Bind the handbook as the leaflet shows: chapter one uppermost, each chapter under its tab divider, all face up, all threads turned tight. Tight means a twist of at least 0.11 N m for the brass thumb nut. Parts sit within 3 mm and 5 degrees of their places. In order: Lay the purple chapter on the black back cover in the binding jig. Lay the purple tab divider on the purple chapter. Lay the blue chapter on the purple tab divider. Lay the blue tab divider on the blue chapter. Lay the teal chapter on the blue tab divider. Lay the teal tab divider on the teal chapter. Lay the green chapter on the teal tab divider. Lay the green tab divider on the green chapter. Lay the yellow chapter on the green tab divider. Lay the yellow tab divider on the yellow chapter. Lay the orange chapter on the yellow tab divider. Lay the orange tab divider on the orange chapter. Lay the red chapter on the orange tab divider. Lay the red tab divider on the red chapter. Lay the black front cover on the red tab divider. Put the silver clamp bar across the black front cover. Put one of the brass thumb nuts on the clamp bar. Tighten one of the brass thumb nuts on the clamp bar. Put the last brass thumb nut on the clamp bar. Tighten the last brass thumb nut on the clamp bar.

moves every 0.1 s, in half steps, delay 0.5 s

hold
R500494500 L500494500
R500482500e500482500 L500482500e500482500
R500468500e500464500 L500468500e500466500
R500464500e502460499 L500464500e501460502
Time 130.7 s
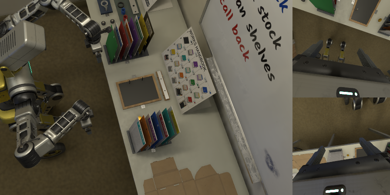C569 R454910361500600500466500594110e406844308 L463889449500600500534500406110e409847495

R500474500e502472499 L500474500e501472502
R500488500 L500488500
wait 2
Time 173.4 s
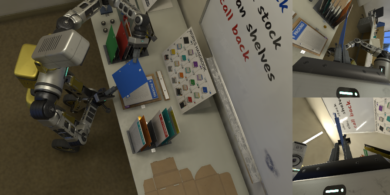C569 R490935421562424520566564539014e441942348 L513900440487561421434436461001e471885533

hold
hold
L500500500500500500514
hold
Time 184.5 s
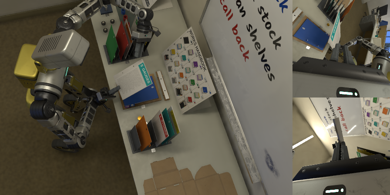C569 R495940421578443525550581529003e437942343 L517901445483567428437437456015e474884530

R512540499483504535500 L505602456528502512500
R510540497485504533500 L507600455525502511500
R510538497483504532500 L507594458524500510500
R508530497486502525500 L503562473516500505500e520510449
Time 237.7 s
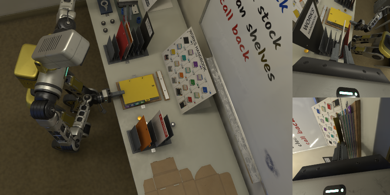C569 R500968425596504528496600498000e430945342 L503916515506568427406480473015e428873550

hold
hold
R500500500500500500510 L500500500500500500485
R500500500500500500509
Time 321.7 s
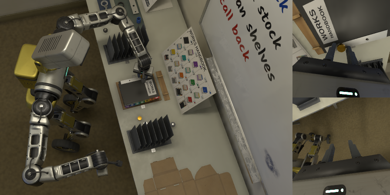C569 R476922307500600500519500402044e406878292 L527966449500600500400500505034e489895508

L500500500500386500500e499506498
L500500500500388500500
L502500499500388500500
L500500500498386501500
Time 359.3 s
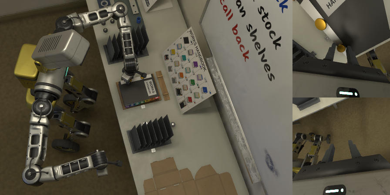C569 R476922307500600500519500402044e406878292 L507965443500600500463500407034e490885509

L500500500498386501500
L500500500498386501500e496508505
L498502501500402500466
L500500500502480499500
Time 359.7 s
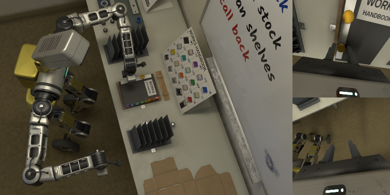C569 R476922307500600500519500402044e406878292 L507966443500600500543500410034e490888509

L500500500500562500500e503488498
L500500500500604500500
L500500500500614500500
L500500500500616500500
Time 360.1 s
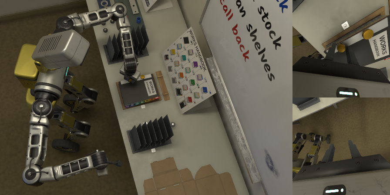C569 R476922307500600500519500402044e406878292 L507966443500600500595500468024e489890510

L500500500500614500500e503486498
L500500500500614500500
L500500500500614500500
L500500500500614500500e504488495
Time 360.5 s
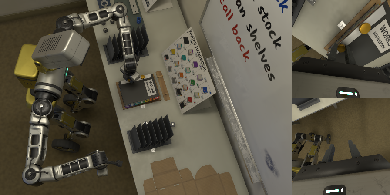C569 R476922307500600500519500402044e406878292 L507966443500600500560500420024e490888509

L500500500500614500500
L500500500500614500500
L500500500500614500500
L500500500499614498500e502488499
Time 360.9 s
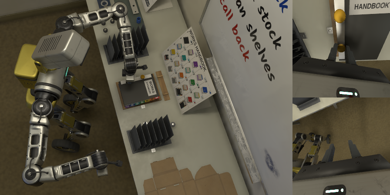C569 R476922307500600500519500402044e406878292 L507966443500600500480500402024e490886509

L500500500499612498500
L500500500502614499500
L500498500502614499500e504488492
L500498500500614500500
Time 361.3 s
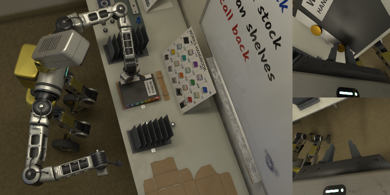C569 R476922307500600500519500402044e406878292 L507966443500600500414500449024e491884508

L500498500500614500500
L500498500499614498500e502488496
L500498500499614498500
L500498500502614499500
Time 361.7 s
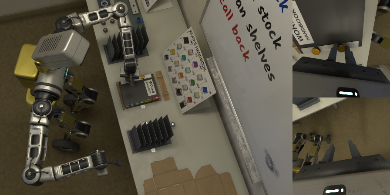C569 R476922307500600500519500402044e406878292 L507966443500600500405500530024e491882507

L500498500500614500500
L500498500500614500500e502490499
L500498500500612500500
L500498500500614500500
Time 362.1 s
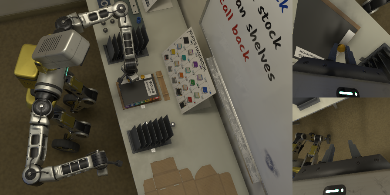C569 R476922307500600500519500402044e406878292 L507966443500600500459500591024e492879506

L500498500499606498500e500492497
L500498500499568498500
hold
L500498500500504500500
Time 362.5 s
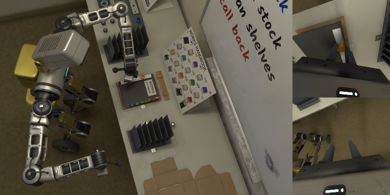C569 R476922307500600500519500402044e406878292 L507966443500600500540500592024e492878506

hold
hold
hold
hold
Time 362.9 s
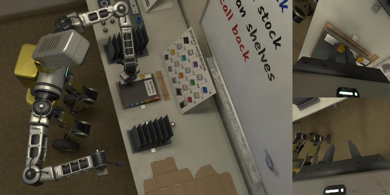C569 R476922307500600500519500402044e406877292 L507966443500600500579500561024e492877505

hold
L500496500
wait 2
L500496500500454500510
L500496500500406500500
L500500500500388500500e503504500
L500502500500388500500
L500500500500386500500
L498500501498386501500e498508504
L500500500498386501500
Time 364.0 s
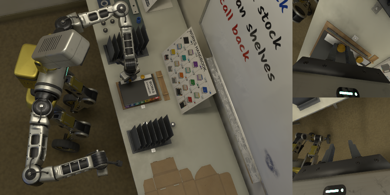C569 R476922307500600500519500402044e406877292 L508965443501600500564500577034e492878506

L499500498500386500500
L500500500501386502500e500506500
L500500500500386500500
L500500500500386500500
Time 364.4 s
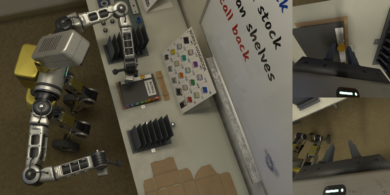C569 R476922307500600500519500402044e406878292 L507965443501600500486500599034e492879507

L500502500500386500500e498508504
L500502500498386501500
L500500500498388501500e498504504
L500500500500388500500
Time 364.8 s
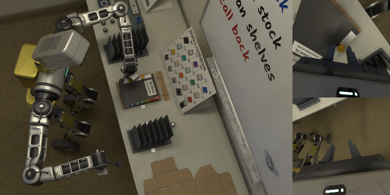C569 R476922307500600500519500402044e406878292 L507965443500600500417500556034e491881507

L500500500500386500500
L500500500500386500500
L500500500500386500500e500504500
L500500500500386500500
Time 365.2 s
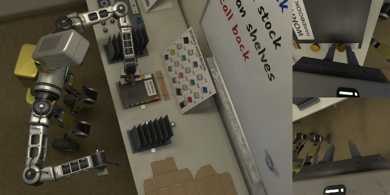C569 R476922307500600500519500402044e406877292 L507965443500600499403500475034e491883508

L499498498498386501500
L498500501498386501500
L500500500500386500500e498508501
L500500500500386500500
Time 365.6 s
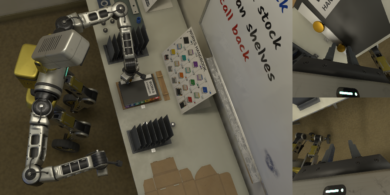C569 R476922307500600500519500402044e406878292 L507965443501600500453500412034e491885508

L500500500500388500500
L500502500500388500500e496510505
L500500500500402500466
L500500500500478500500
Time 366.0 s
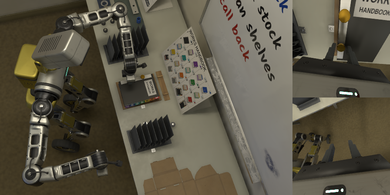C569 R476922307500600500519500402044e406878292 L507965443500600500534500406034e490887509

L500500500500562500500e503490498
L500500500500606500500
L500500500500614500500
L500500500500614500500e501488502
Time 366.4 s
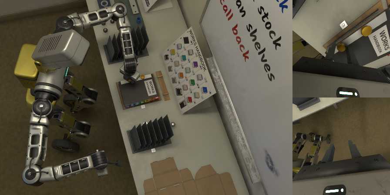C569 R476922307500600500519500402044e406878292 L507965443500600500592500461033e489889509

L500500500500614500500
L502500499500614500500
L502500499500614500500e503486498
L502500499500614500500
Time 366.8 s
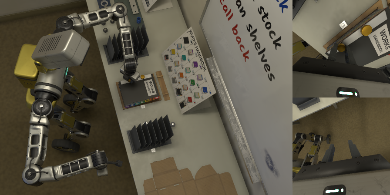C569 R475922307500600500519500402044e406878292 L507965443500600500568500426024e490888509

L502500499500614500500
L502500499499614498500e502490499
L502500499499614498500
L502500499500614500500
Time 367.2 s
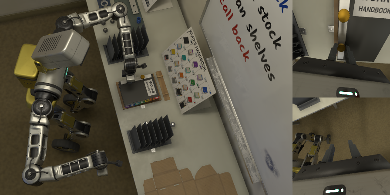C569 R476922307500600500519500402044e406878292 L507965443500600500490500400024e490885508

L502500499500614500500e504488492
L500500497500614500500
L500500497500614500500
L500498497499614498500
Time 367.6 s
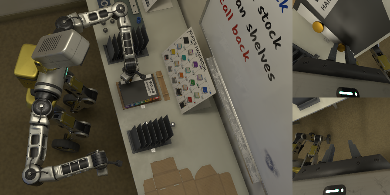C569 R475922307500600500519500402044e406878292 L507965443500600500420500441024e491883508

L499498498499614498500e502488496
L499498498500614500500
L499498498500614500500
L499498498500614500500
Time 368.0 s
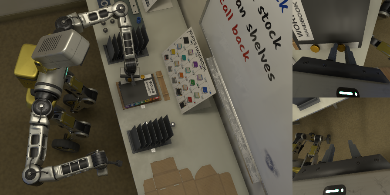C569 R476922307500600500519500402044e406878292 L507965443500600500402500520024e491881507

L500498500500614500500e502492496
L500498500500614500500
L500498500500612500500
L500498500500614500500e502492499
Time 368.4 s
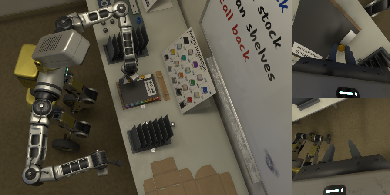C569 R476922307500600500519500402044e406877292 L507965443500600500449500586024e492880506

L500498500500606500500
L500498500500568500500
hold
hold
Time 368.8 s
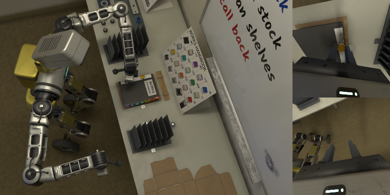C569 R476922307500600500519500402044e406878292 L507965443500600500530500595024e492879506

hold
L500498500500454500510e498494501
L500498500500406500500
L498500501500388500500
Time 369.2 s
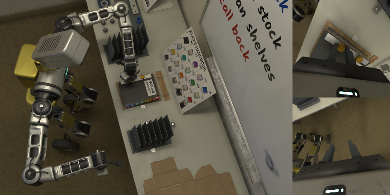C569 R476922307500600500519500402044e406877292 L507965443500600500579500561024e492878505

L498502501500388500500e500504503
L500500500500386500500
L500500500500386500500
L498500501500386500500
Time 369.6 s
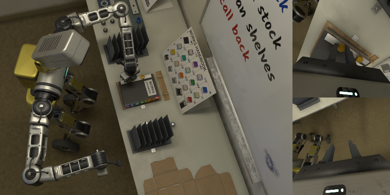C569 R476922307500600500519500402044e406878292 L508965443500600500564500577034e492878505

L500500500500386500500e500506500
L500500500500386500500
L500500500500386500500
L500500500498386501500e498504504
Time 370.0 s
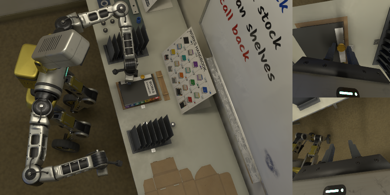C569 R476922307500600500519500402044e406878292 L507965443500600500486500599034e492879506

L500500500498386501500
L500500500500386500500
L500502500500388500500
L500500500500388500500e498508504
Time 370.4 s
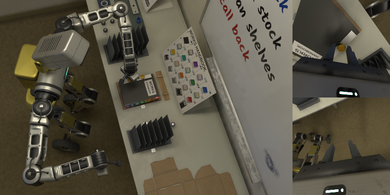C569 R476922307500600500519500402044e406878292 L507965443501600500417500556034e491881507

L500500500500386500500
L500500500500386500500
L500500500498386501500e498506501
L500500500498386501500
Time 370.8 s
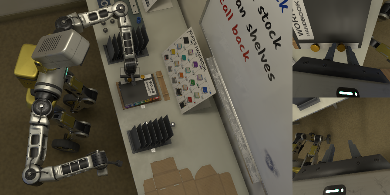C569 R476922307500600500519500402044e406878292 L507965443500600500403500475034e491883508

L500500500500386500500
L500500500500386500500
L500500500500386500500e498508501
L500500500500386500500
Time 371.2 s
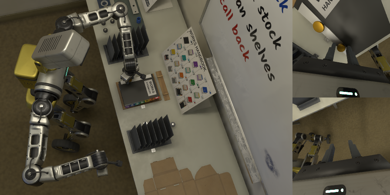C569 R476922307500600500519500402044e406878292 L507965443501600500453500412034e491885508

L500500500500388500500
L500500500498388501500e496508505
L500500500500402500466
L500500500500478500500
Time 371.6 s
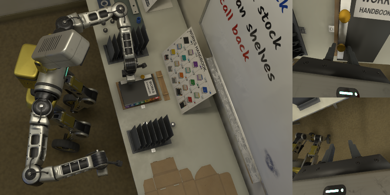C569 R476922307500600500519500402044e406878292 L507965443500600500534500406034e490887509

L500500500500562500500
L500500500500606500500e503488498
L500500500500614500500
L500500500500614500500e503486498
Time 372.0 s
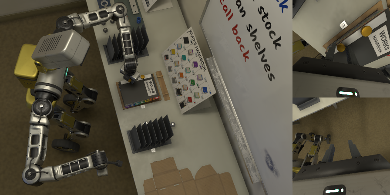C569 R476922307500600500519500402044e406878292 L507965443500600500592500461034e489889509

L500500500500614500500
L500500500500614500500
L500500500500614500500e504488495
L500500500500614500500
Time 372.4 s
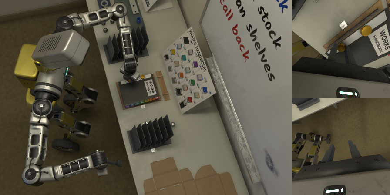C569 R475922307500600500519500402044e406878292 L507965443500600500568500426024e490887509

L500500500500614500500
L500500500500614500500e502490499
L500500500500614500500
L500500500500614500500
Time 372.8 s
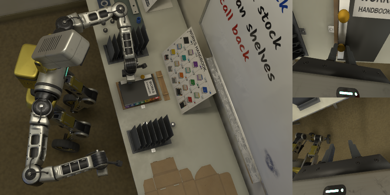C569 R476922307500600500519500402044e406878292 L507965443500600500491500400024e490885508

L500500500500614500500e504486495
L500500500499614498500
L500500500500614500500
L500500500500614500500
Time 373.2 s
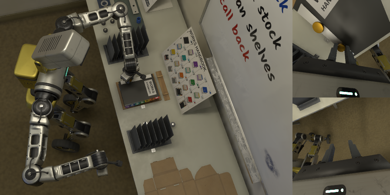C569 R476922307500600500519500402044e406877292 L507965443500600500420500441024e491883508

L500500500500614500500e502492496
L500500500500614500500
L500500500499614498500e502488496
L500500500499614498500
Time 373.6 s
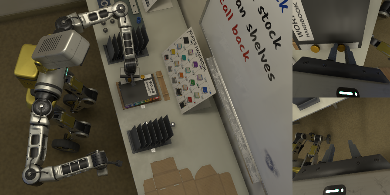C569 R476922307500600500519500402044e406878292 L507965443500600500402500520024e491881507

L500500500502614499500
L500500500502616499500
L500500500500616500500e503492498
L500500500500616500500
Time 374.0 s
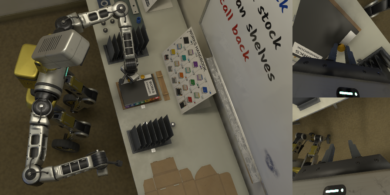C569 R476922307500600500519500402044e406878292 L507965443500600500449500586024e492879507

L500500500500608500500
L500500500500570500500e500494497
hold
hold
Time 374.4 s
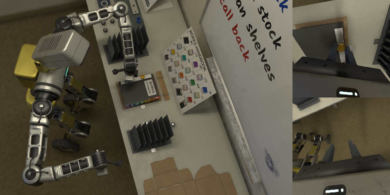C569 R476922307500600500519500402044e406878292 L507965443501600500529500596025e492878506

hold
hold
hold
hold
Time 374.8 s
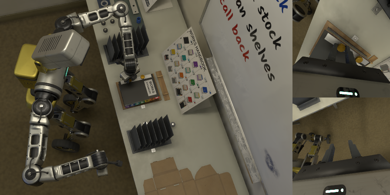C569 R475922307500600500519500402044e406878292 L507965443500600500579500561024e492877505

L500502500
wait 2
L500502500500454500510
L500502500500408500500
L500500500500388500500e500504503
L500500500500388500500
L500500500500386500500
L500500500500400500466e500502503
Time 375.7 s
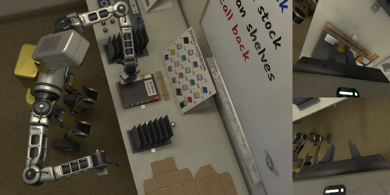C569 R476922307500600500519500402044e406878292 L507965443500600500571500570035e492878505

L500500500500480500500
L500500500500564500500
L500500500500606500500
L500500500500614500500e503492498
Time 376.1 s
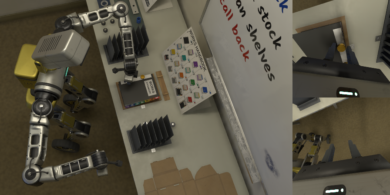C569 R476922307500600500519500402044e406878292 L507966443500600500496500600034e492879506

L500500500500614500500
L500500500500608500500
L500500500500570500500
L500500500500528500500
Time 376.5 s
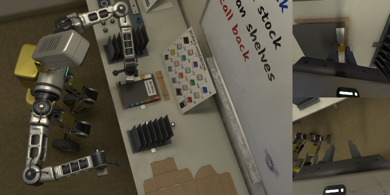C569 R476922307500600500519500402044e406878292 L507966443500600500519500598025e492879506

hold
hold
L500500500500528500500e500494497
L500500500500550500500
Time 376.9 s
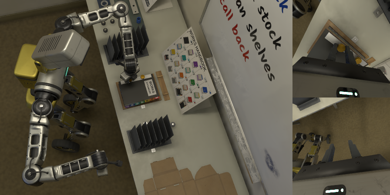C569 R476922307500600500519500402044e406878292 L507966443500600500578500563025e492878506

L500500500500540500500
hold
hold
hold
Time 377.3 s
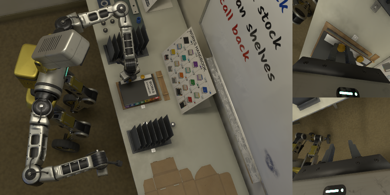C569 R476922307500600500519500402044e406878292 L507966443500600500584500555024e492877505

L500500500500502500512
hold
hold
hold
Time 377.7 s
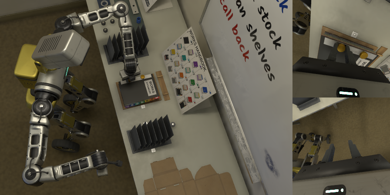C569 R476922307500600500519500402044e406878292 L507966443500600500592500540024e492877505

L500490500500492500500
L500476500500476500500
L503466500500464500500
L507470503500462500500
L515478504500462500500e498486501
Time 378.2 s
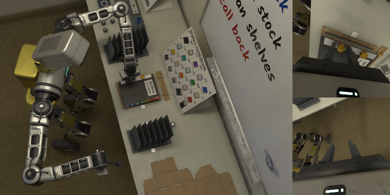C569 R476922307500600500519500402044e406878292 L507966443500600500592500539036e492877505

L524490505500462500500e500490497
L530498508500460500500
L533500508500462500500
L533500511500462500500
